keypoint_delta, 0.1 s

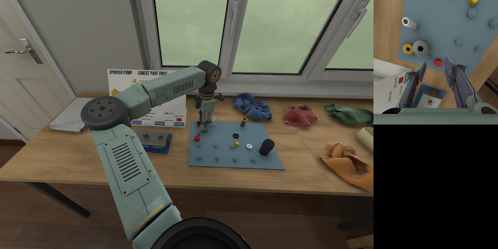R 78 475 510, 0 100 0, 27 0 -96, 44. Base. Camera 1320, 0 69 72, 100 0 0

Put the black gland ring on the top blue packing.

R554509502500500500500501500
